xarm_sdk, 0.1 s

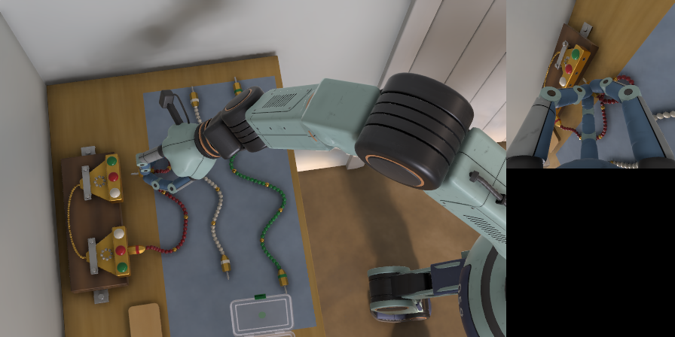R 556 -275 46, 70 2 -71, -71 -2 -70, 1, tips 0 -5 142, 10 1 144, -10 1 144. Base. Camera 429 124 1299, -4 -29 -96, -99 10 1
arm.set_servo_cartesian([555.9, -275.5, 45.6, -135.5, 0.3, -88.4])
arm.set_gripper_position(7)
arm.move_thumb(0.0, -5.4, 142.0)
arm.move_index(10.5, 0.8, 144.4)
arm.move_middle(-9.9, 0.7, 144.4)
base.move(0.0, 0.0, 0.0)

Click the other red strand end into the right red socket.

arm.set_servo_cartesian([557.6, -275.1, 44.2, -135.5, 0.3, -88.1])
arm.set_gripper_position(96)
arm.move_thumb(0.0, 8.4, 132.9)
arm.move_index(-16.3, -9.9, 123.5)
arm.move_middle(17.9, -9.4, 123.0)
